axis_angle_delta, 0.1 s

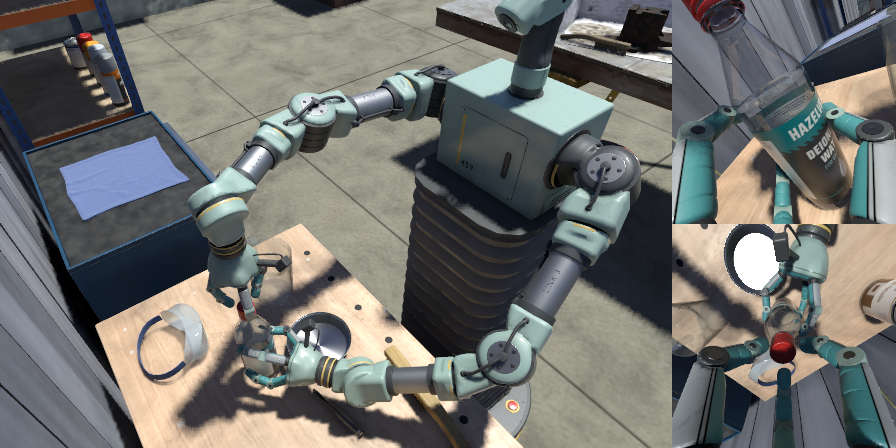R 657 -77 259, 0 0 -100, 95 33 0, 40, tips 0 -28 147, 24 14 147, -24 14 147. L 667 -70 106, 58 -82 -3, -82 -58 1, 87, tips 0 53 148, 42 -27 147, -44 -28 147. Camera 813 483 966, -41 -61 -68, -81 58 -3

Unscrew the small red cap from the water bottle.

right position: 0.1 -0.1 -1.6; rotation: 0.56 -0.11 -0.82 0.1; gripper: 1.9; thumb: 0.0 0.9 -0.3; index: -1.2 -0.7 -0.5; middle: 1.2 -0.7 -0.5
left position: 0.0 -0.1 0.0; rotation: -0.94 -0.02 0.34 0.1; gripper: 7.3; thumb: 0.0 -2.3 -0.3; index: -1.0 1.6 -0.2; middle: 0.9 1.7 -0.2
